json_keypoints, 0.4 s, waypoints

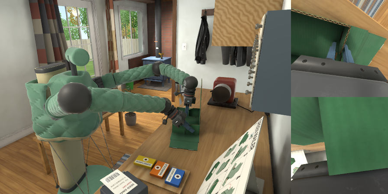R 854 -183 33, 76 0 -65, 0 100 0, 2. L 814 41 29, -9 0 -100, 0 100 0, 22. Base. Camera 853 -1141 570, -24 91 -34, 97 25 -4
{"right": {"points": [763.3, -183.6, 111.1, 854.3, -194.4, 32.9, 854.3, -172.1, 32.9]}, "left": {"points": [824.7, 41.4, 149.0, 814.4, 62.4, 29.4, 814.4, 20.0, 29.5]}, "base": [0.0, 0.0, 0.000]}

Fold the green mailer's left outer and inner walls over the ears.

{"right": {"points": [762.4, -183.2, 102.2, 854.4, -192.2, 25.1, 854.2, -172.2, 25.1]}, "left": {"points": [816.3, 49.9, 197.4, 812.8, 69.2, 77.1, 812.7, 26.8, 77.8]}, "base": [0.0, 0.1, 0.000]}
